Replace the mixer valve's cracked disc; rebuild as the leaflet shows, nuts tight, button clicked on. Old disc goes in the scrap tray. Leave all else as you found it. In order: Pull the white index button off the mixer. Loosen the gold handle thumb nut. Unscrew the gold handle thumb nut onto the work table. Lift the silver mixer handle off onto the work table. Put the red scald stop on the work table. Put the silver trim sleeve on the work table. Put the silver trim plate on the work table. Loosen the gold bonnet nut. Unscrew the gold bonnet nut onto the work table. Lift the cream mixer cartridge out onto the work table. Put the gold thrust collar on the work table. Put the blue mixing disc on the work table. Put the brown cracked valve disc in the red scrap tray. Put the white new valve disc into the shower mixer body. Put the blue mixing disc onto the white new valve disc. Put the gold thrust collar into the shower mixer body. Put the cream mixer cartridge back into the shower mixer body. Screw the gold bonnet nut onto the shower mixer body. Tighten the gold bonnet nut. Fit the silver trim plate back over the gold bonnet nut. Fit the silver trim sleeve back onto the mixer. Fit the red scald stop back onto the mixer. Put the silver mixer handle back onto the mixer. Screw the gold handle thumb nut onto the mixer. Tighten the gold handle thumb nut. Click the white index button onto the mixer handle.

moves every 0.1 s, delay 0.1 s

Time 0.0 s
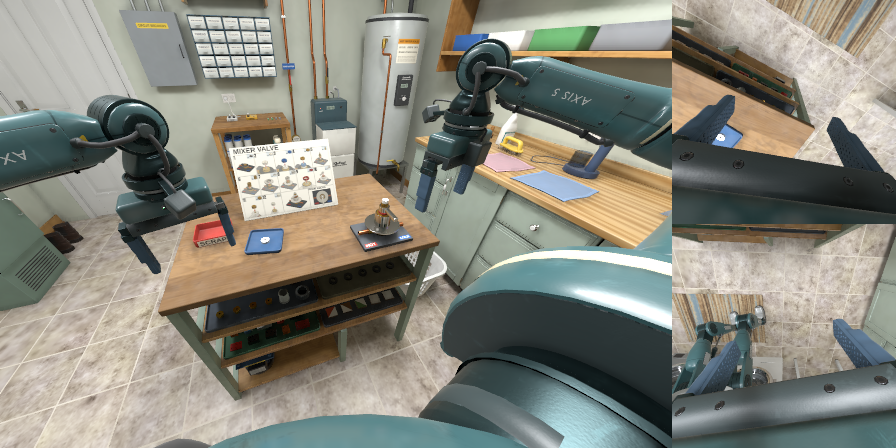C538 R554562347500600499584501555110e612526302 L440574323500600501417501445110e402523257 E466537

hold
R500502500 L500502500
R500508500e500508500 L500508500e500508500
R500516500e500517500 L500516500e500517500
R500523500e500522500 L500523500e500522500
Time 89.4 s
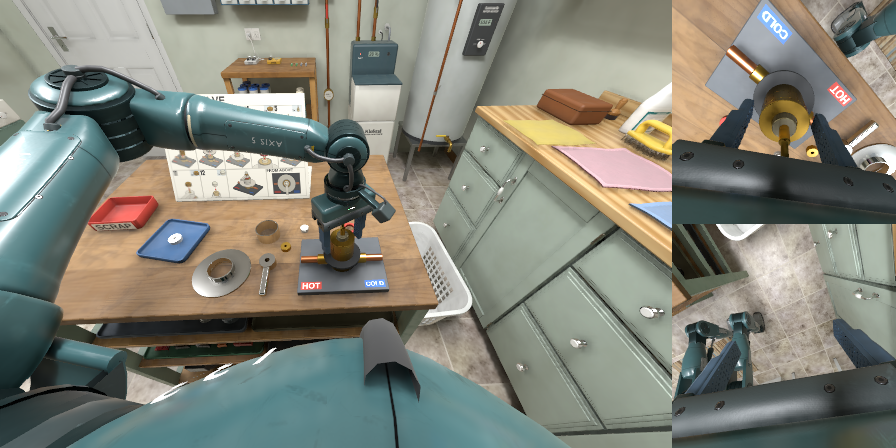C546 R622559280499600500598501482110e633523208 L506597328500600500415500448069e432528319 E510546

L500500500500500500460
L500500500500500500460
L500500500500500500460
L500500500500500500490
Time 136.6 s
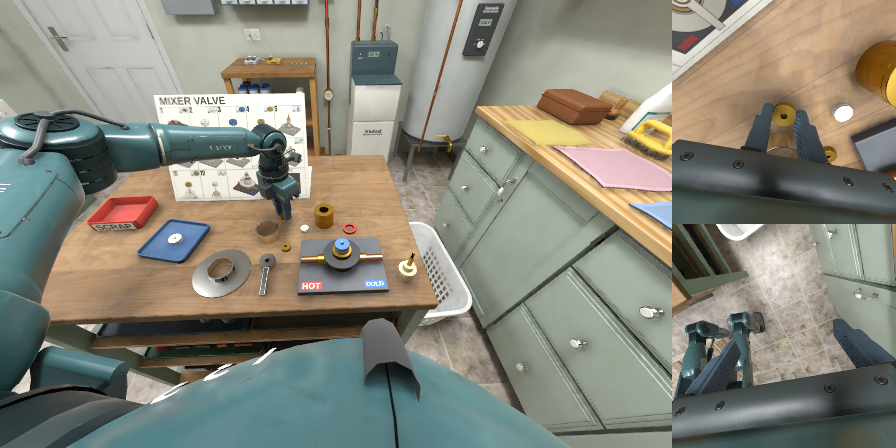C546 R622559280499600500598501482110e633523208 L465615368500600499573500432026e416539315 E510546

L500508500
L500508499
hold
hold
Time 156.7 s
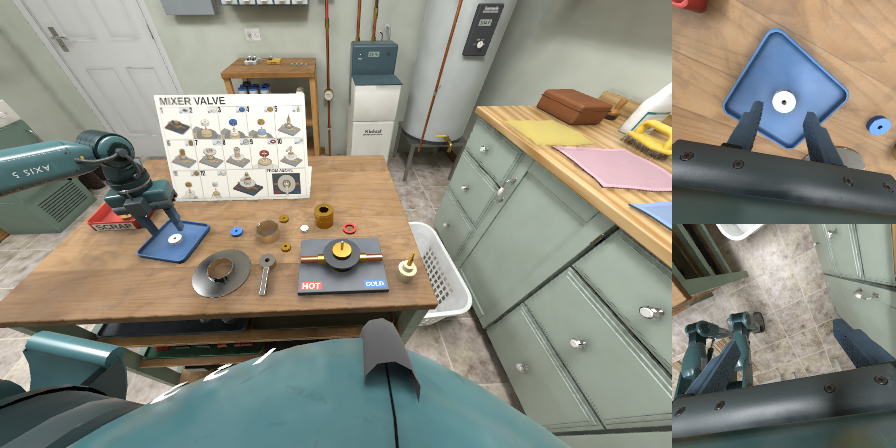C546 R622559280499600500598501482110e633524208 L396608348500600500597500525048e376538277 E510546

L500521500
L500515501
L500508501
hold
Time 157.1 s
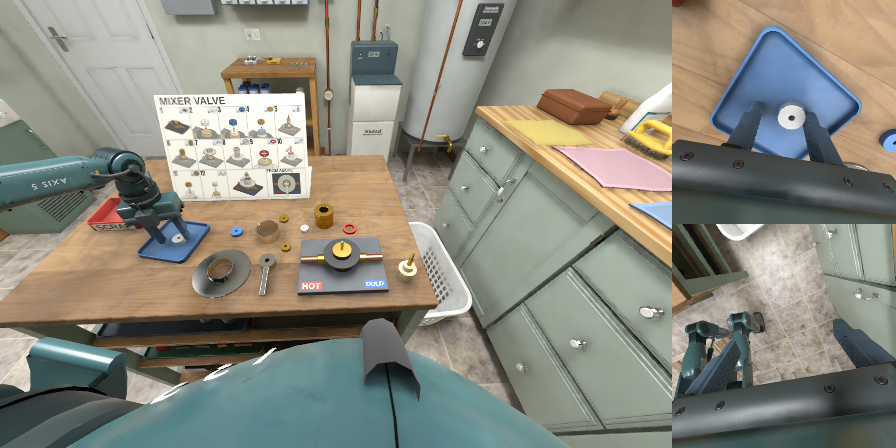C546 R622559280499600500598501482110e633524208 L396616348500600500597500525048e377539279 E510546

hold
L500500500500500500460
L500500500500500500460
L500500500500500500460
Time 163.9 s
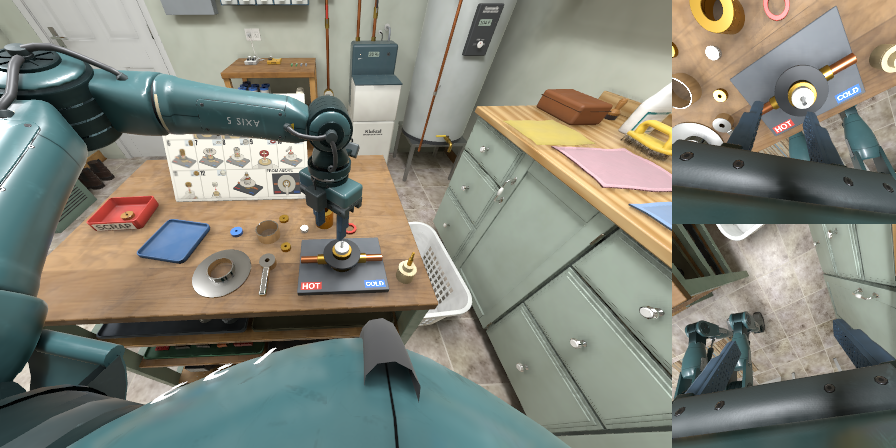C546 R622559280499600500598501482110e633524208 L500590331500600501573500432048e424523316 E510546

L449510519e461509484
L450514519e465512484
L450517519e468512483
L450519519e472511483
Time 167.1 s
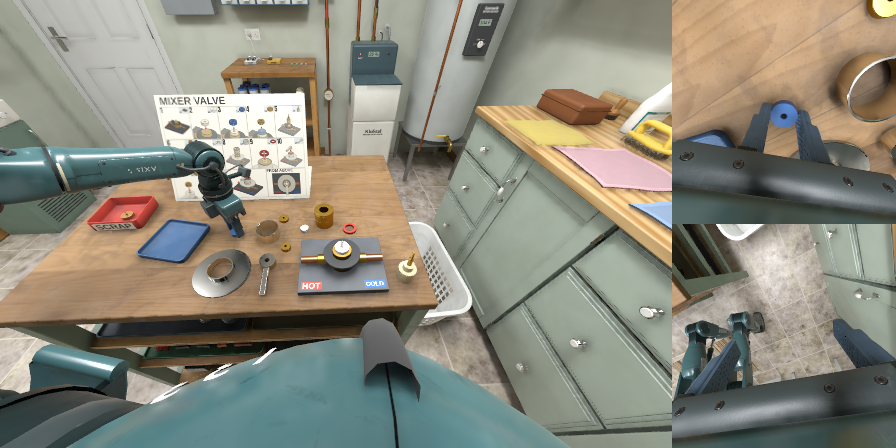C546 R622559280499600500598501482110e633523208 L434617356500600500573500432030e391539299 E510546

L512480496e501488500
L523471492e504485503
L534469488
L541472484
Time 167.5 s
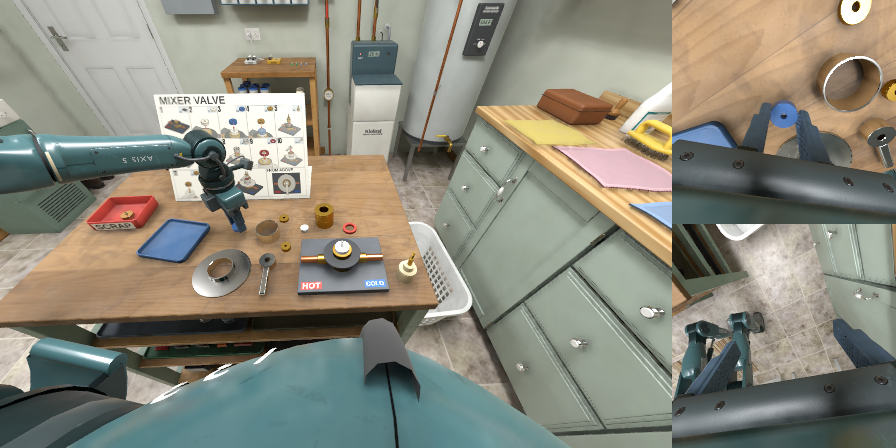C546 R622559280499600500598501482110e633523208 L439609354500600500573500432030e391535299 E510546

L545475483
L546477482
L548480482
L549483482
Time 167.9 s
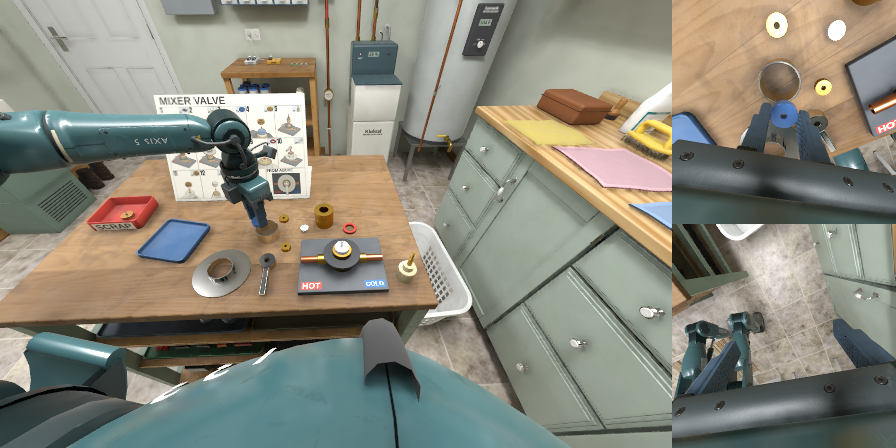C546 R622559280499600500598501482110e633523208 L458598346500600500573500432030e397531304 E510546

L549485482e531487518
L549488481500500500500e533486517
L550491481
L551494481
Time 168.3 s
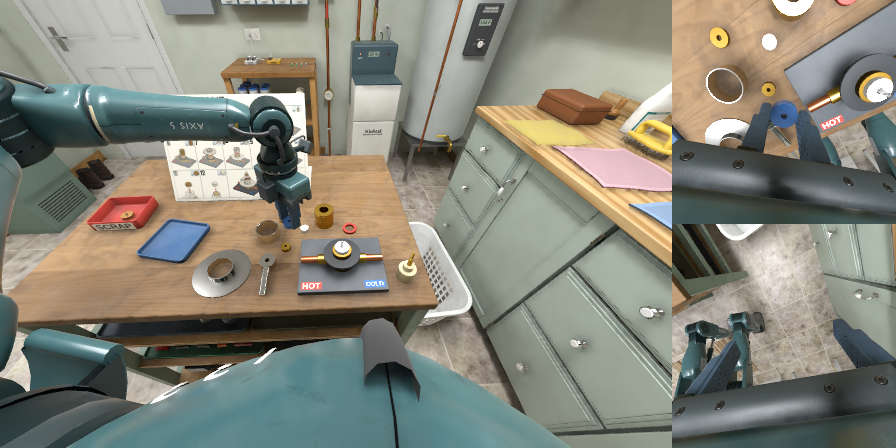C546 R622559280499600500598501482110e633523208 L479592338500600500573500432030e410525311 E510546

L548498482
L544501483
L533502487
L520502492
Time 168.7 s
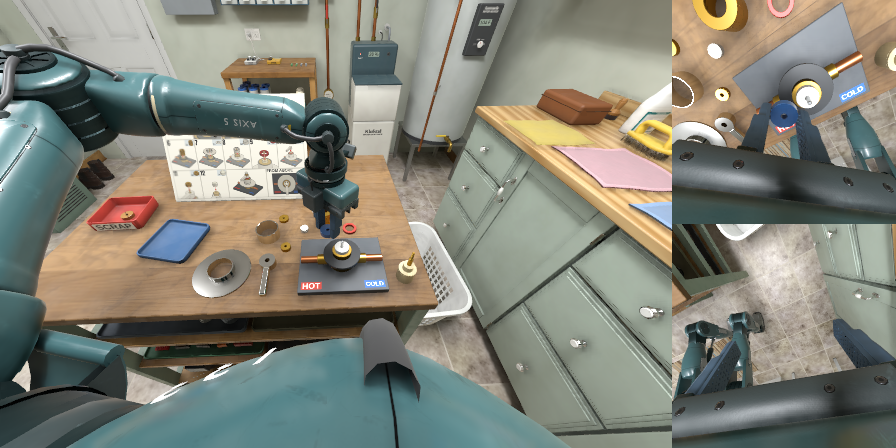C546 R622559280499600500598501482110e633523208 L500590330500600500573500432030e427524317 E510546

L509501497
L503501499
hold
L500500500
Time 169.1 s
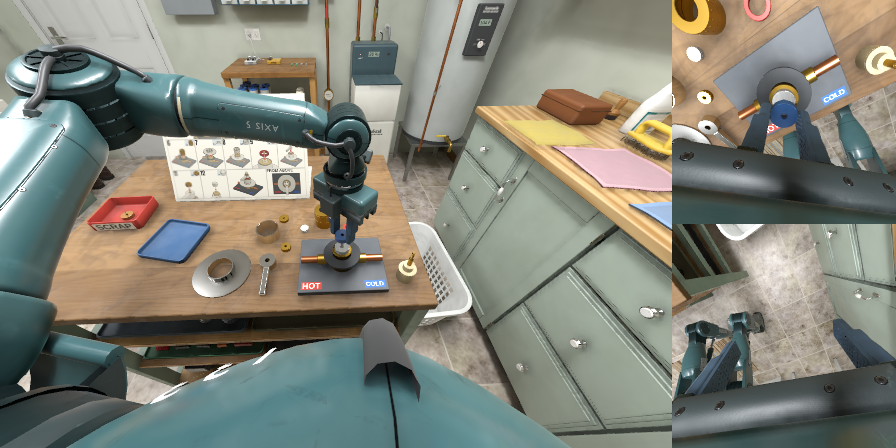C546 R622559280499600500598501482110e633523208 L506591328500600500573500432030e432524319 E510546

hold
L500503500
L500506500
L500509500
L500511500
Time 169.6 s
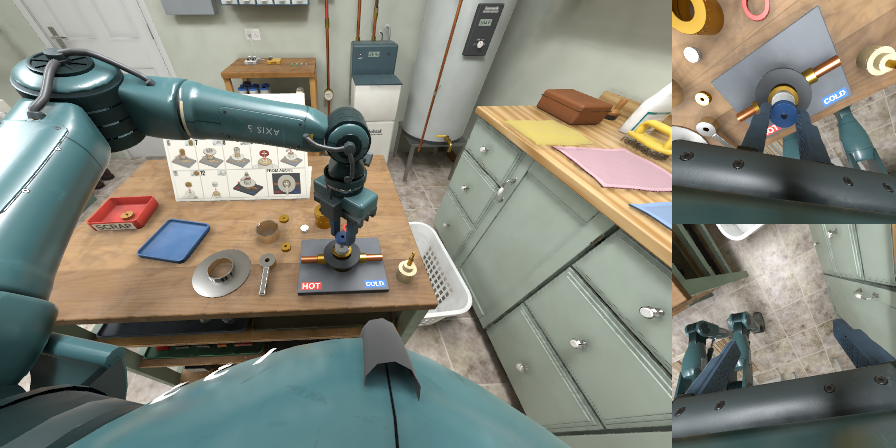C546 R622559280499600500598501482110e633523208 L506593328500600500573500432030e432525319 E510546

L500511500
L500510500
L500508500
L500506500
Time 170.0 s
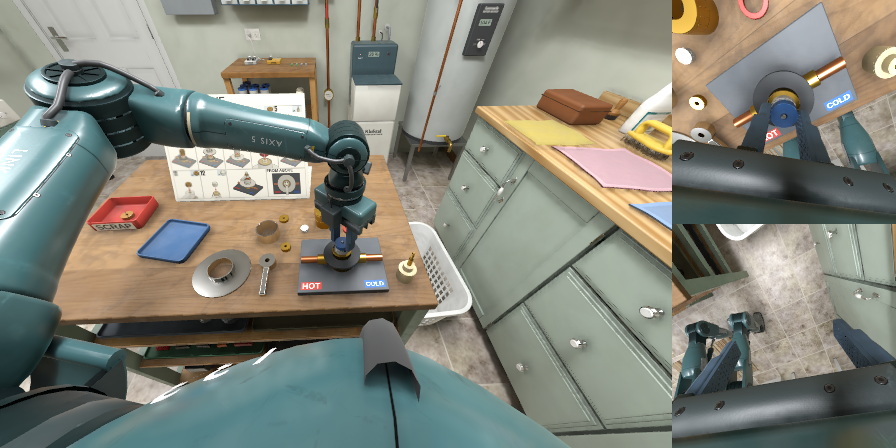C546 R622559280499600500598501482110e633523208 L506597328500600500573500432030e433527319 E510546

L500503500
hold
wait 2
L500500500500500501518
hold
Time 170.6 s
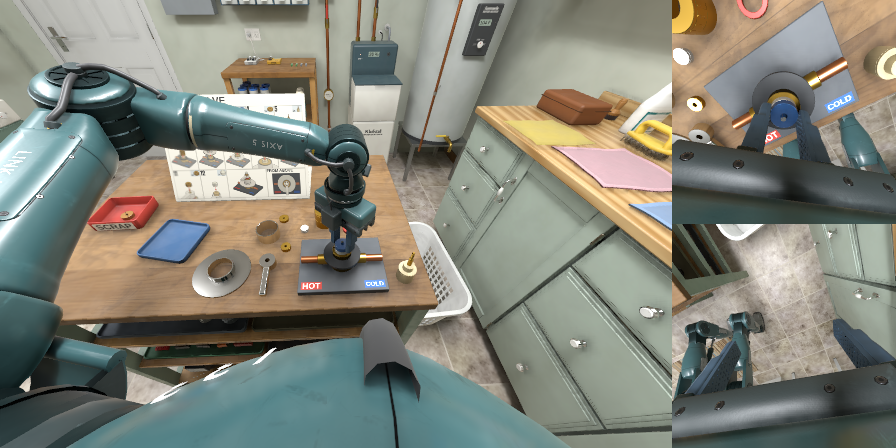C546 R622559280499600500598501482110e633523208 L506598328500600500573500432030e433528319 E510546

hold
hold
hold
hold
L500494500
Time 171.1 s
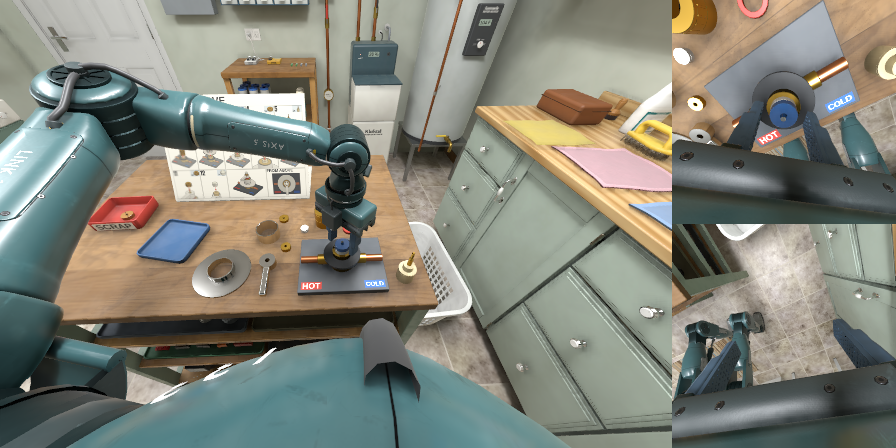C546 R622559280499600500598501482110e633523208 L506598328499600500573500432048e433528319 E510546

L498487502500500500496
L489482510e489490496
L479482520e481490494
L471489529
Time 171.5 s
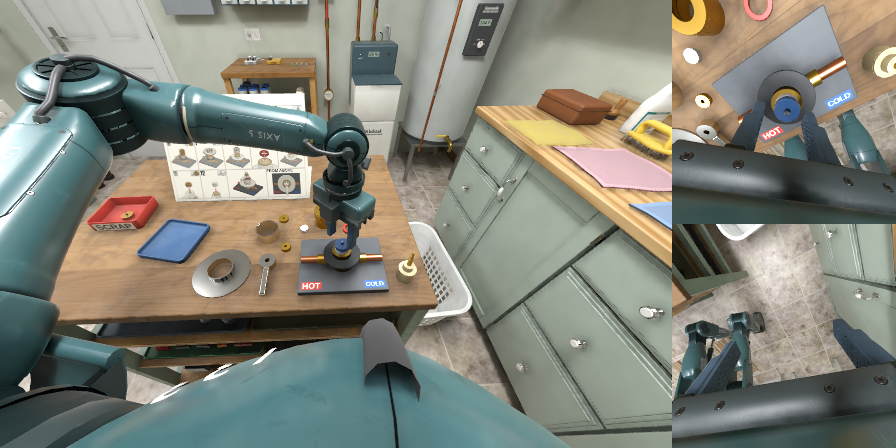C546 R622559280499600500598501482110e633523208 L504594330500600500573500432044e431525319 E510546

L467498533
L465506534
L465510533500500500500
L466514533
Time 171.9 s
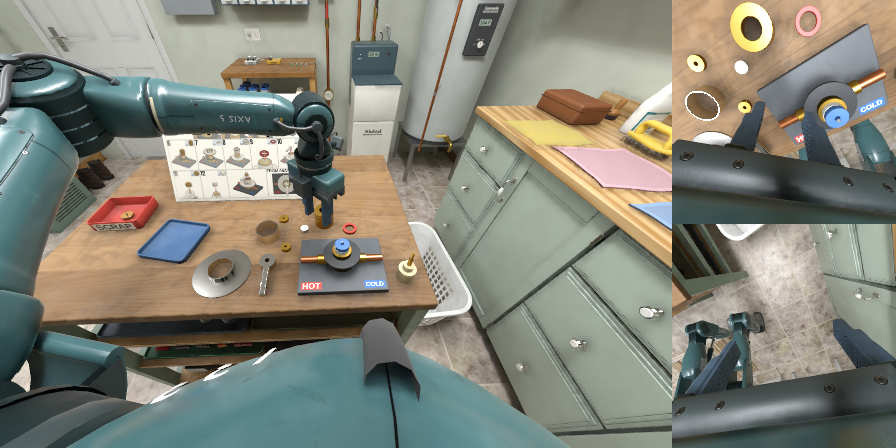C546 R622559280499600500598501482110e633523208 L490592343500600500573500432044e421526316 E510546

L467518533
L468522531
L469524529
L472525527
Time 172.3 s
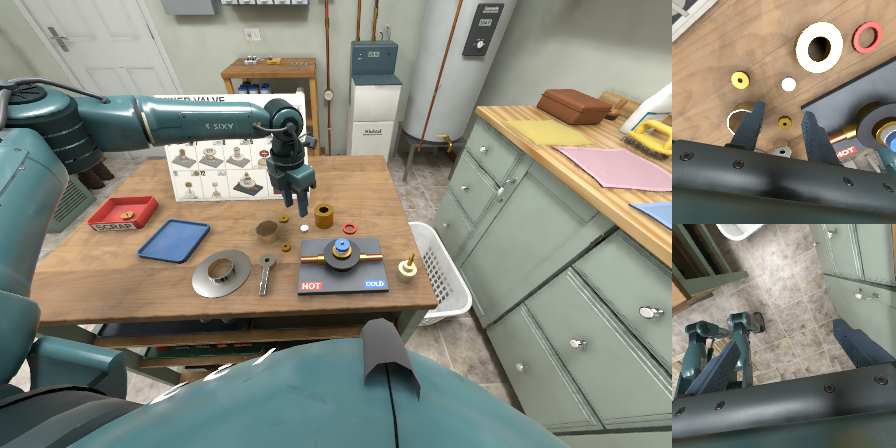C546 R622559280499600500598501482110e633523208 L476599357500600500573500432044e416532315 E510546

L476524523
L484518516
L491511510
L496505505
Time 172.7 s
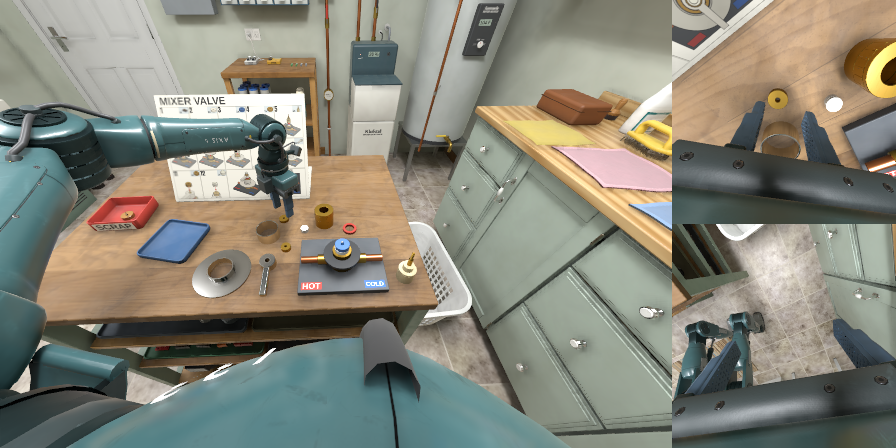C546 R622559280499600500598501482110e633523208 L466609367499600500573500432044e415537315 E510546

L499502501
hold
hold
L500512500500500499500
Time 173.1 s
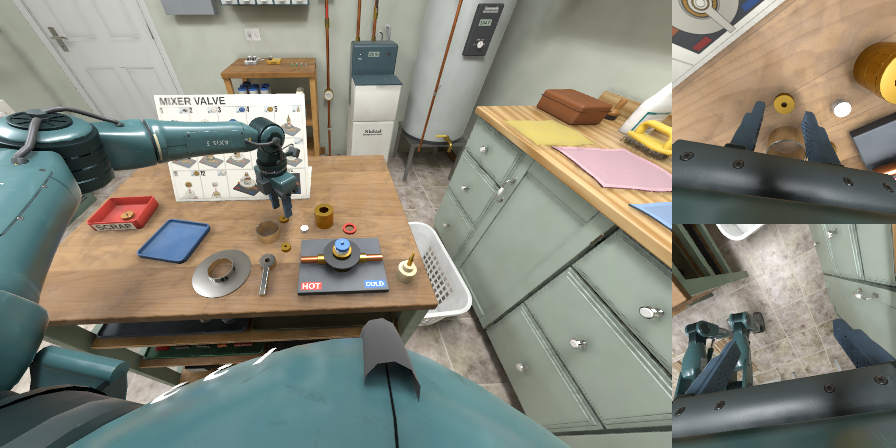C546 R622559280499600500598501482110e633523208 L465611368499600500573500432044e415538315 E510546

L501522500e503507501
L500519500
L501508500
L501503499
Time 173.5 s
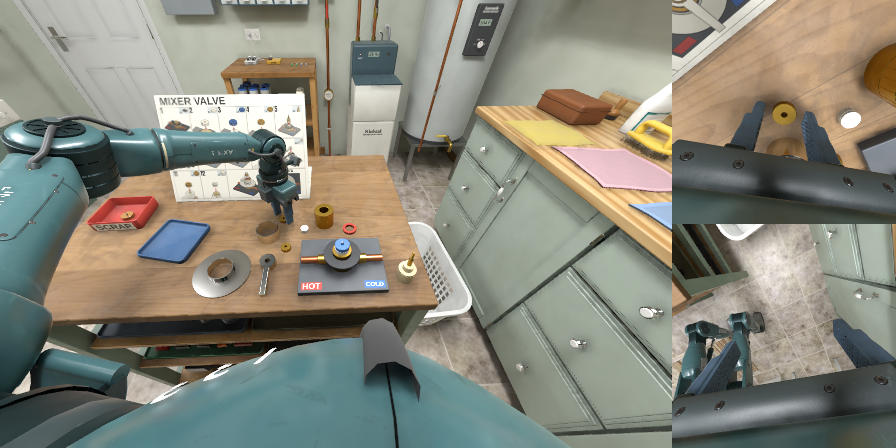C546 R622559280499600500598501482110e633523208 L465617369500600500573500432044e416540315 E510546

hold
hold
L500500500500500500460
L500500500500500500460
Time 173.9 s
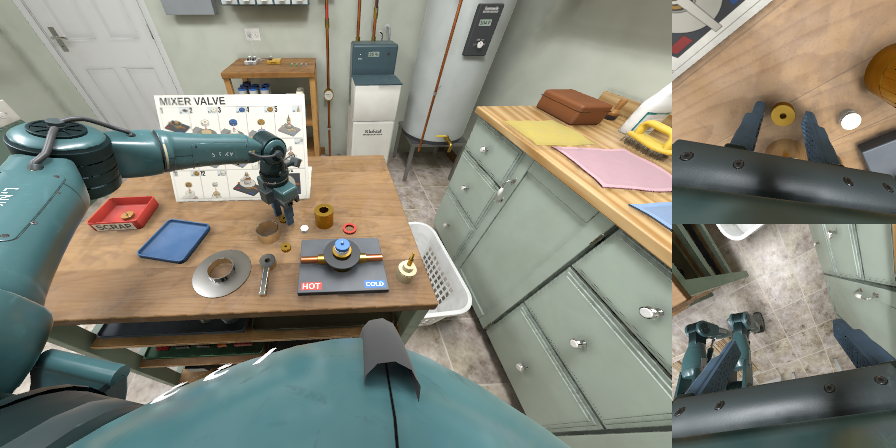C546 R622559280499600500598501482110e633523208 L465618368500600500573500432044e416541316 E510546

L500500500500500500460
hold
hold
hold
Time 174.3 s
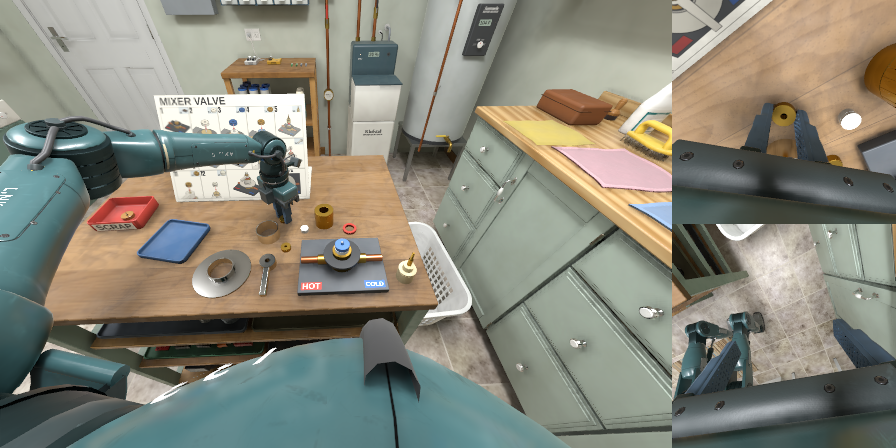C546 R622559280499600500598501482110e633523208 L465618368500600500573500432026e416541316 E510546

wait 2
L500496500
L501490499
L506480494
L513471488
L520467480
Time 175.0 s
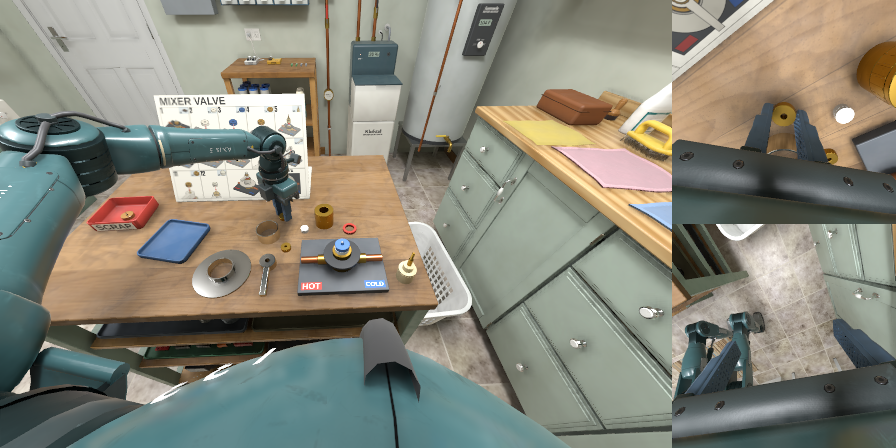C546 R622559280499600500598501482110e633523208 L466613367500600500573500432026e415539315 E510546

L526469474
L529473471
L531475470
L533478469
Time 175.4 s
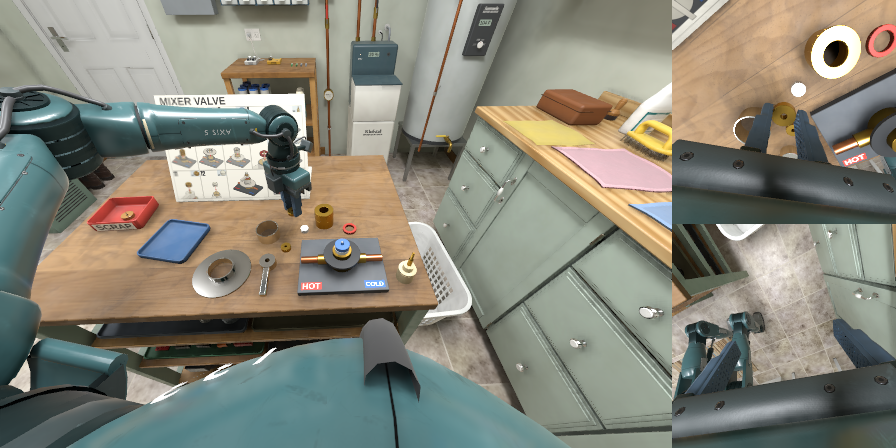C546 R622559280499600500598501482110e633523208 L476600357500600500573500432026e415532315 E510546

L534482467e515485503
L534486466
L534489467
L534494467500500500500
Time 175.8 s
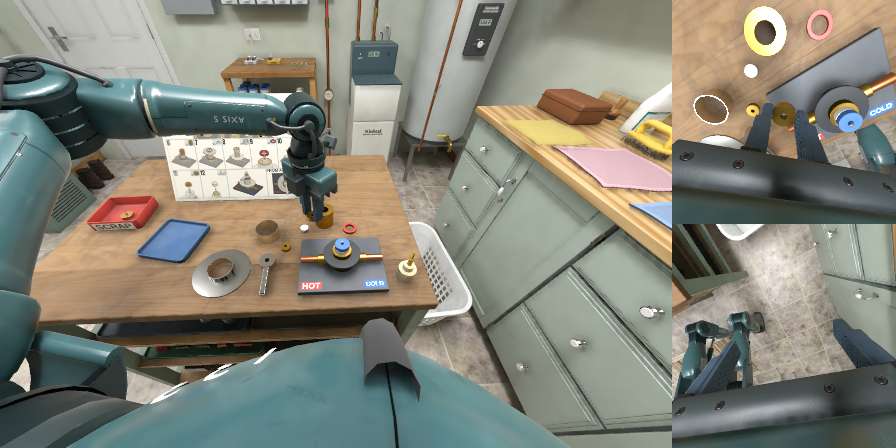C546 R622559280499600500598501482110e633523208 L491592343500600500573500432026e421525316 E510546

L532498470
L524501477
L516503485
L508503493
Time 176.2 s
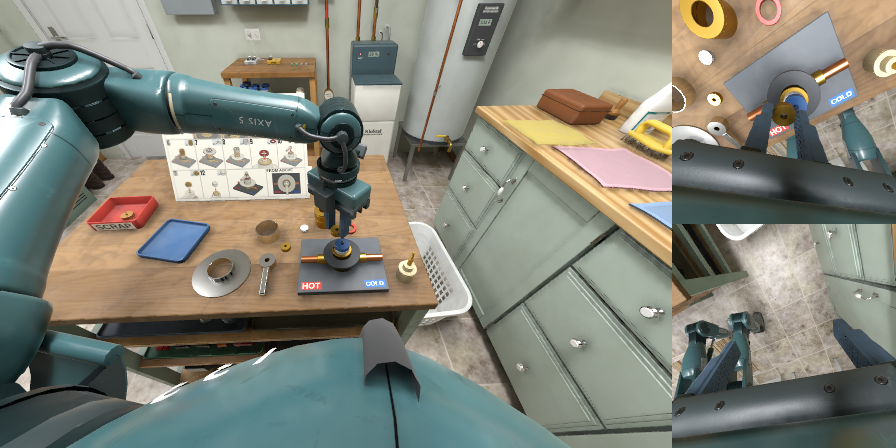C546 R622559280499600500598501482110e633523208 L504590330500600500573500432026e431523318 E510546

L502501498
hold
hold
L500503500
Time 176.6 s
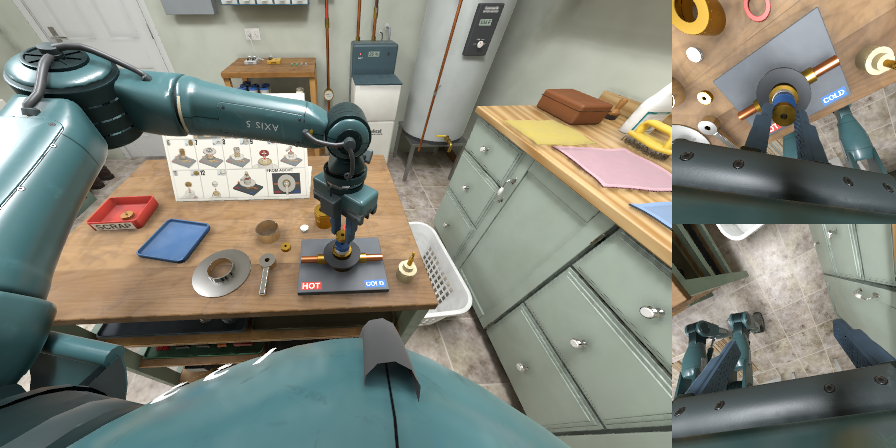C546 R622559280499600500598501482110e633523208 L506591328500600500573500432026e432524318 E510546

L500507499
L499508499
L499508500
L500508500
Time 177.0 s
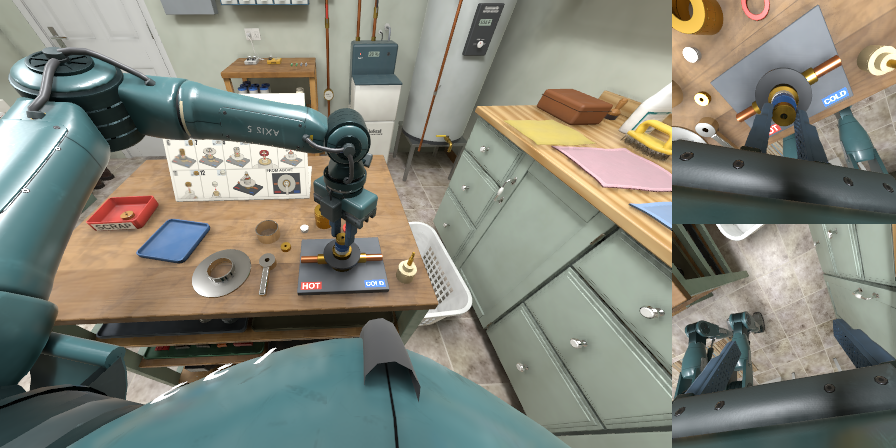C546 R622559280499600500598501482110e633523208 L506593328500600500573500432026e432525319 E510546

L500507500
L500505500
hold
hold
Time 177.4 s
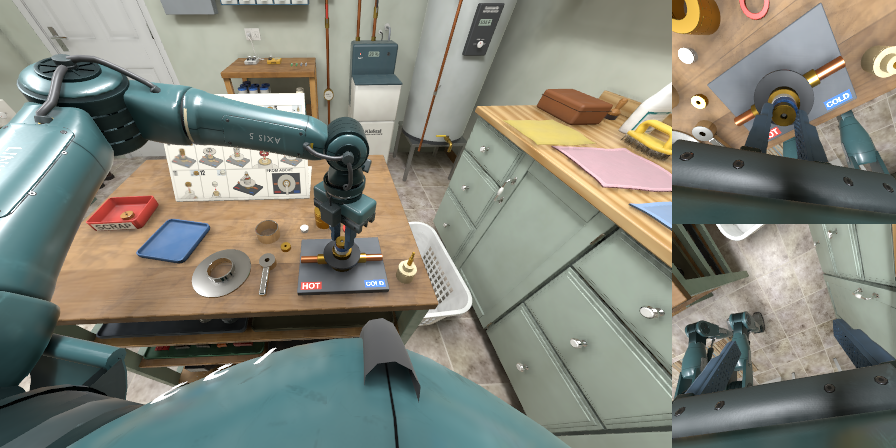C546 R622559280499600500598501482110e633523208 L506596328500600500573500432026e433526319 E510546

hold
L500500500
L500500500500500501518
hold
L500500500500500500500
hold
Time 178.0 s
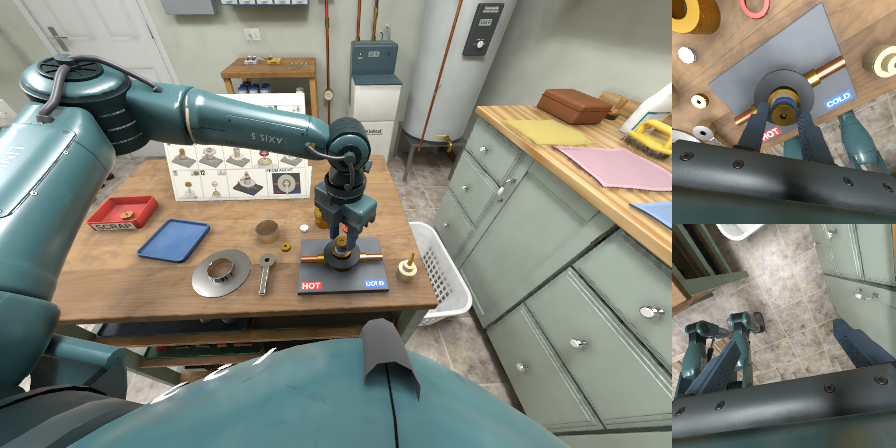C546 R622559280499600500598501482110e633523208 L506596328499600500573500432040e433526319 E510546

hold
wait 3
L500494500
L503488499500501500512
L516483497500506500500
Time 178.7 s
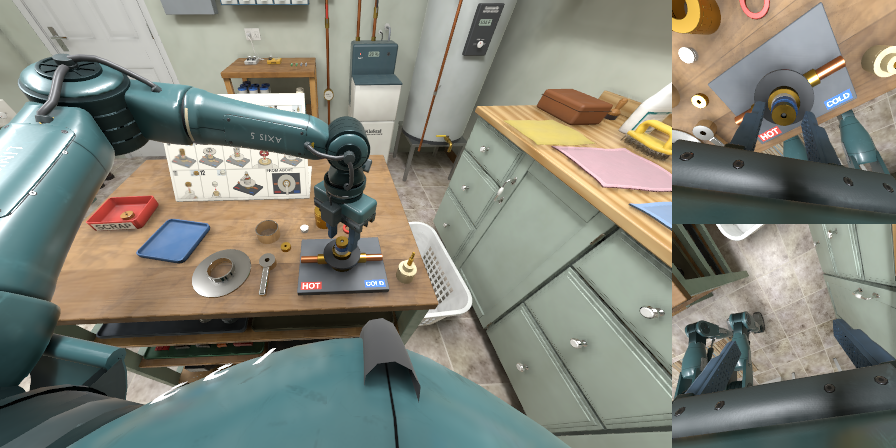C546 R622559280499600500598501482110e633523208 L506595328500600500573500432044e433526319 E510546

L531482494500512500500
L544488492500515500500
L550498491500515500500
L553504490500515500500e552503498
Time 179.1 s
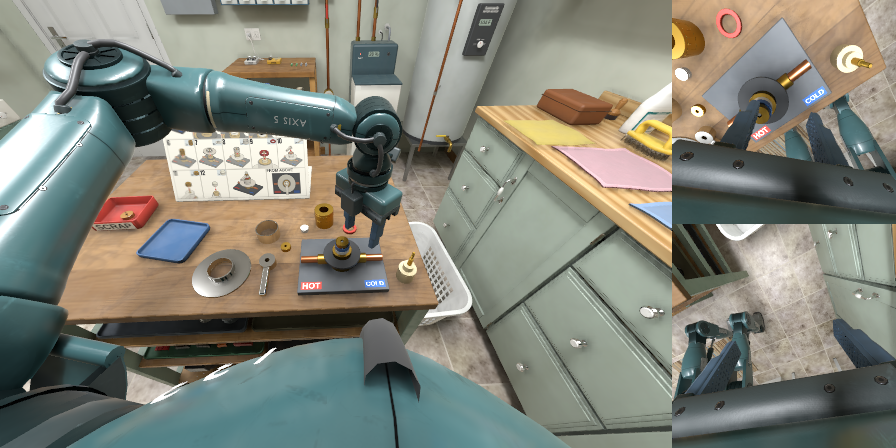C546 R622559280499600500598501482110e633523208 L518588326500600500562500422056e444523320 E510546

L551505490500515500500
L541503492500515499500
L529502495500513499500
L515501498500508499500
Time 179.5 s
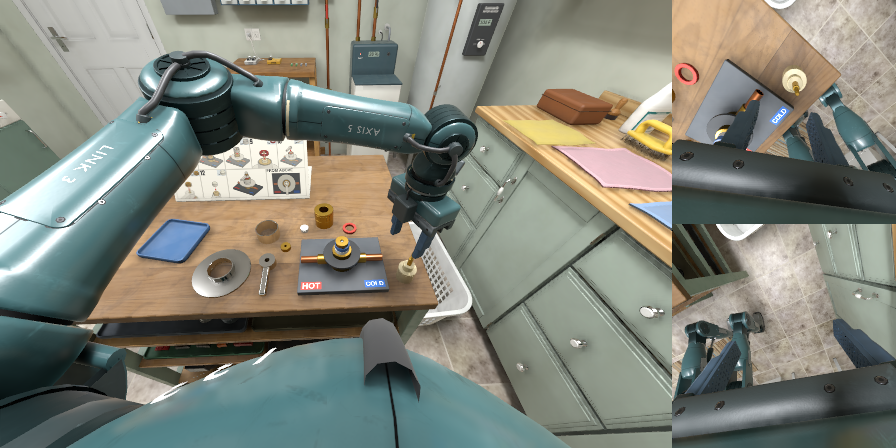C546 R622559280499600500598501482110e633523208 L539590321499600500543500410056e464525318 E510546

hold
L500500500
hold
L500502500
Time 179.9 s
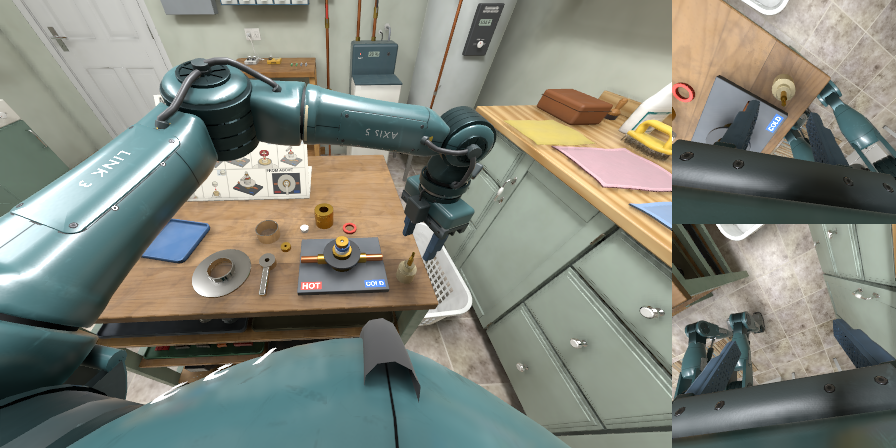C546 R622559280499600500598501482110e633523208 L543590321500600500537500407056e468526317 E510546

L500513500
L500526500
L500534500
L500537501
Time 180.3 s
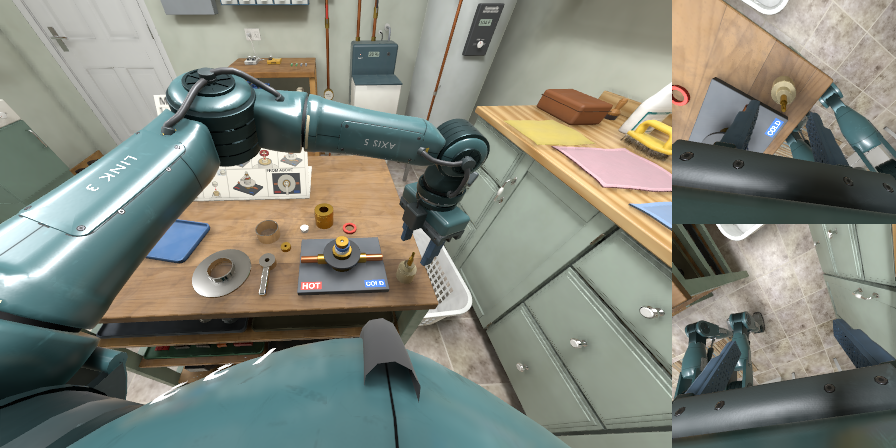C546 R622559280499600500598501482110e633523208 L543596321500600500537500407056e469529317 E510546

L500537500501500500500
L500535500
L500523500
L500510500
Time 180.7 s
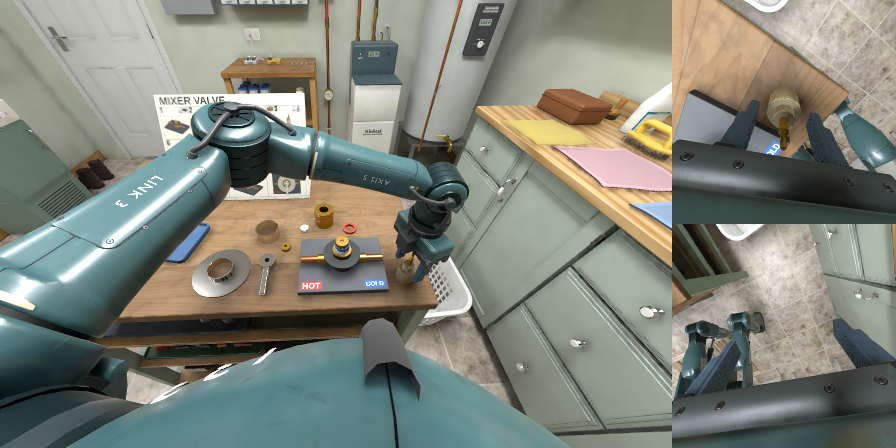C546 R622559280499600500598501482110e633523208 L543611321500600500537500407056e470538318 E510546

L500503500
L500501500
hold
L500499500500500500460
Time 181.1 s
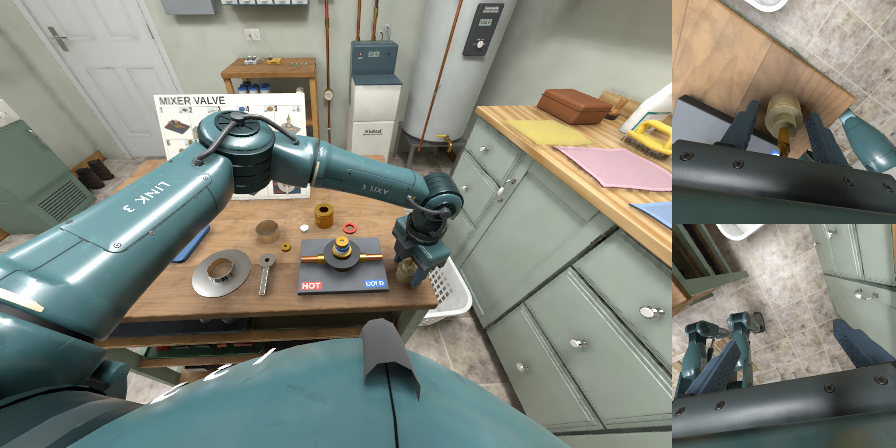C546 R622559280499600500598501482110e633523208 L543614321500600501537500407056e470539318 E510546

L500499500500500500460
L500500500500500500460
L500500500500500500460
hold
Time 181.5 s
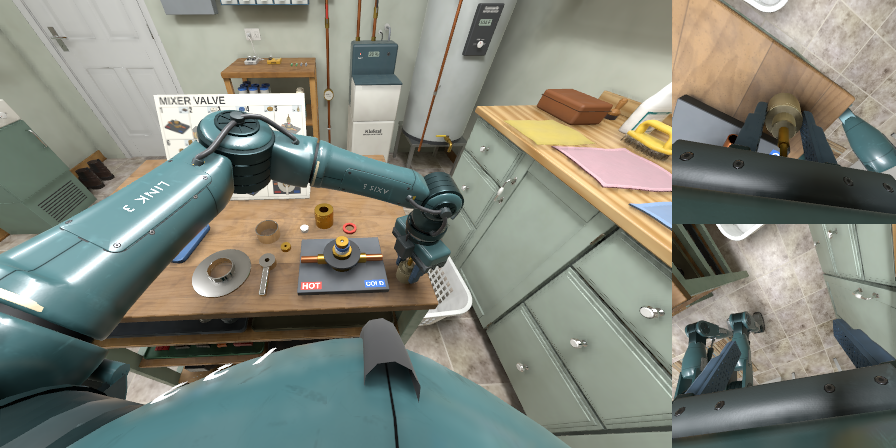C546 R622559280499600500598501482110e633523208 L543614321500600501537500407039e470539318 E510546

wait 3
L500496500
L499490500
L495476501500495500500
L489463503500490500500
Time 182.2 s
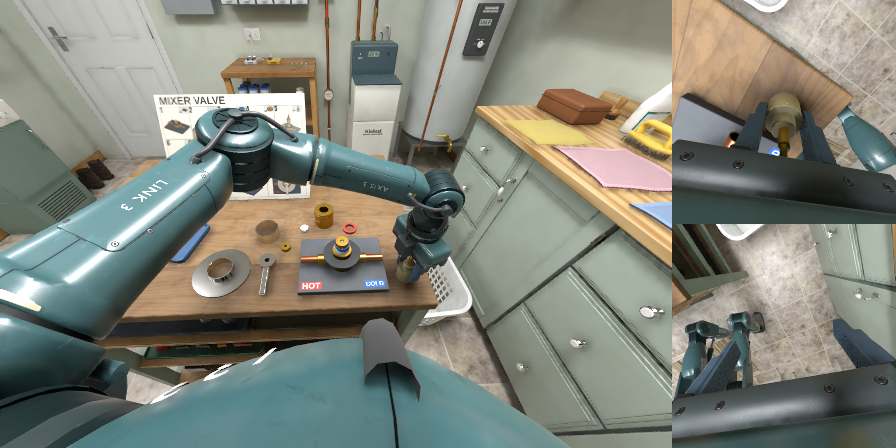C546 R622559280499600500598501482110e633523208 L543612321500600500537500407038e470538318 E510546

L478458504500488500500
L468459506500488500500
L460464508499488500500
L455471508499488501500
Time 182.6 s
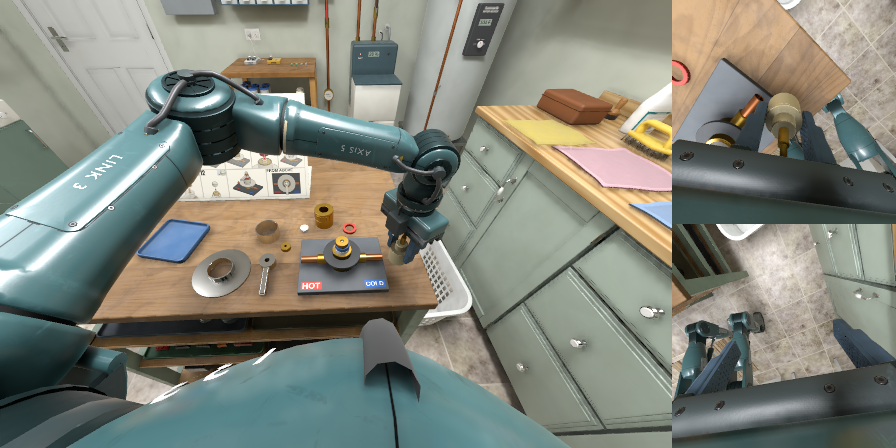C546 R622559280499600500598501482110e633523208 L534595322501600501551501414038e459528319 E510546

L452481509499489501500e454484498
L451489509500489501500
L460498507500488501500
L472503505500489501500
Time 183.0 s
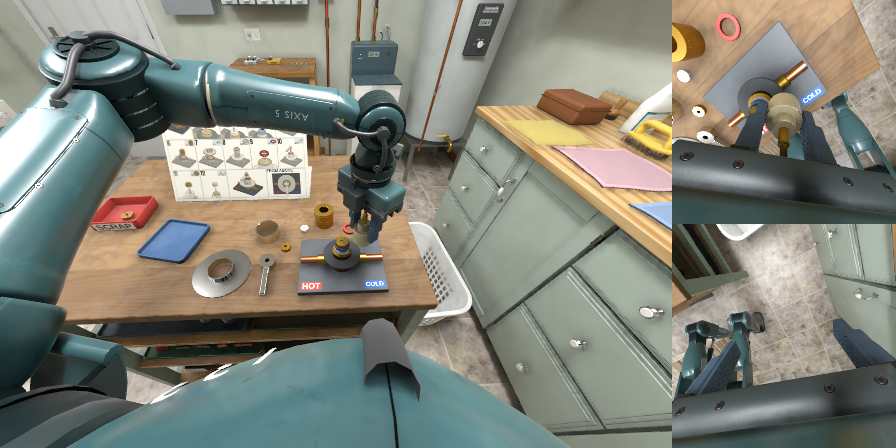C546 R622559280499600500598501482110e633523208 L514586326500600501565500424038e439521319 E510546

L485503503500493500500
hold
hold
hold
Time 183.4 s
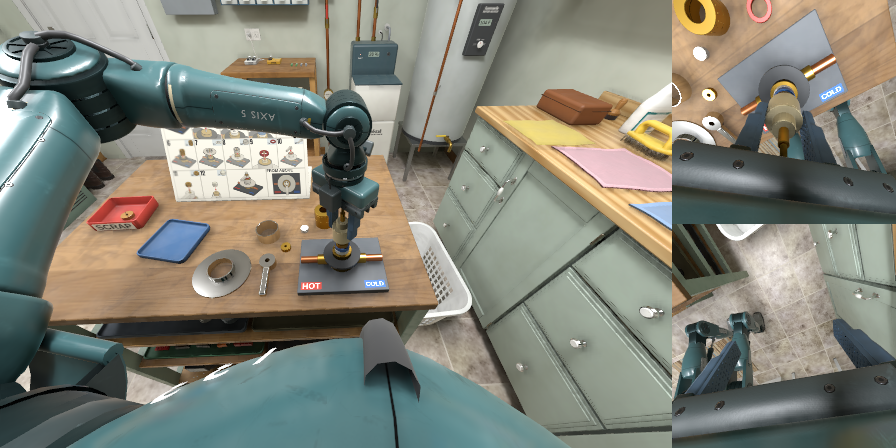C546 R622559280499600500598501482110e633523208 L506587328501600501573500432038e432521318 E510546

L500504500499500501500
L499508500498500501500
L500510500499500501500
L500509501
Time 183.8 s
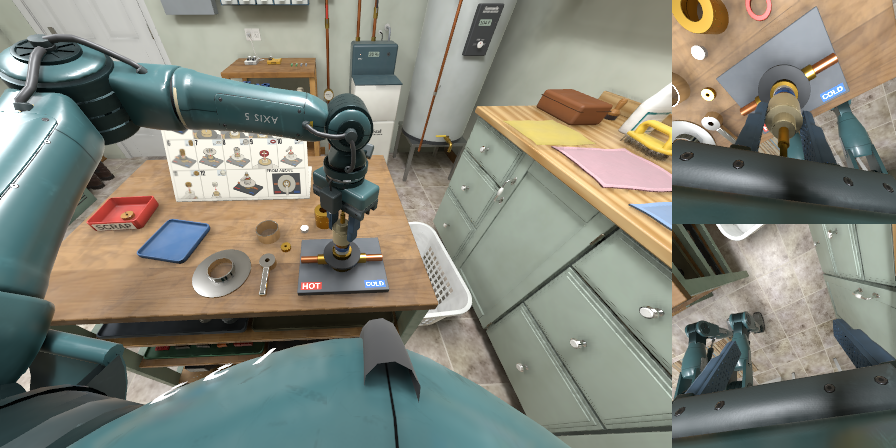C546 R622559280499600500598501482110e633523208 L506589328499600499573500432038e432522318 E510546

L500507500
hold
L500501500
hold
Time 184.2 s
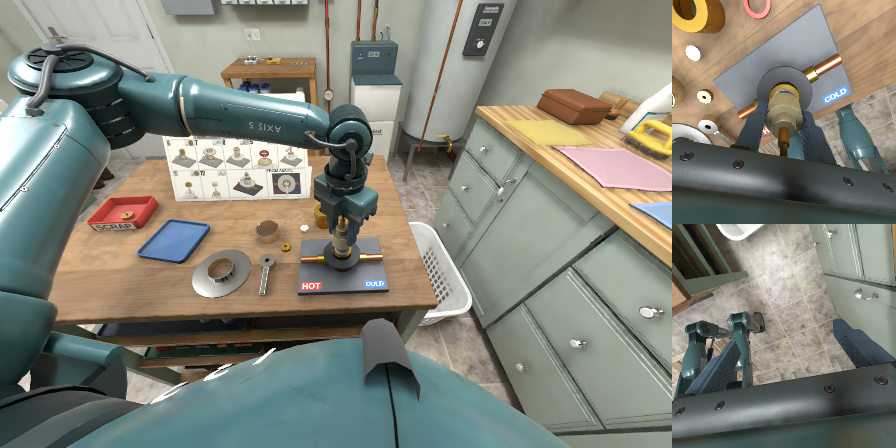C546 R622559280499600500598501482110e633523208 L506592328499600499573500432038e433524319 E510546

hold
L500503501
L501506501
L501510501
L500515500
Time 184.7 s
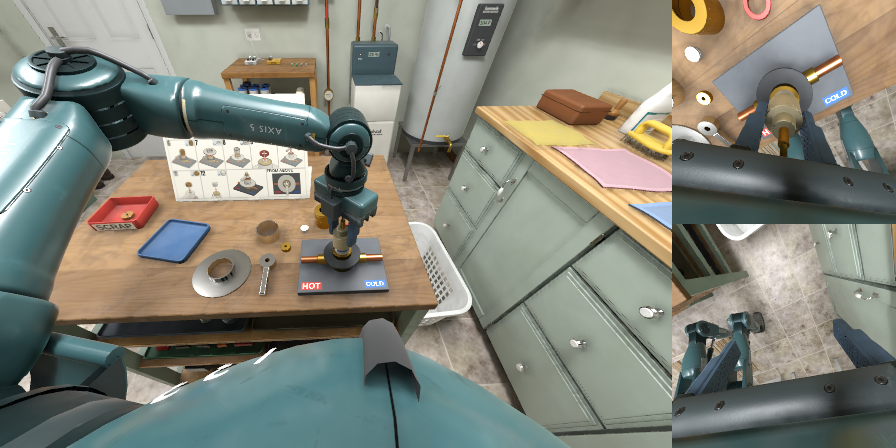C546 R622559280499600500598501482110e633523208 L506593328499600499573500432038e433524319 E510546

L500518500
L500520500
L500521500499500501500
hold
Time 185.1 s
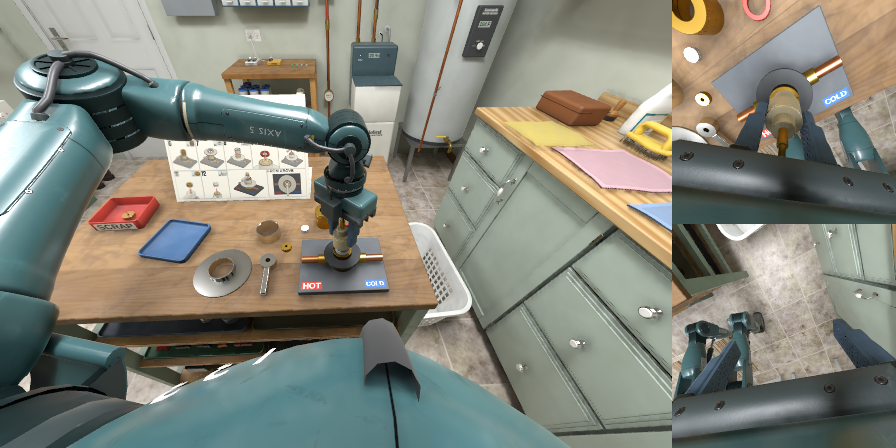C546 R622559280499600500598501482110e633523208 L506594329500600499573499432039e433525320 E510546

hold
hold
L500510499
L500506499
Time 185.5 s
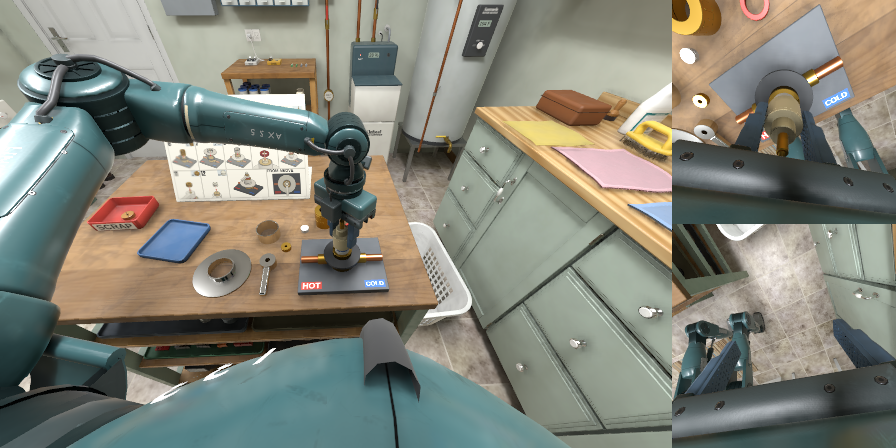C546 R622559280499600500598501482110e633523208 L506594329501600499573499432038e433526320 E510546

L500503499
L500499498
L501498498
hold
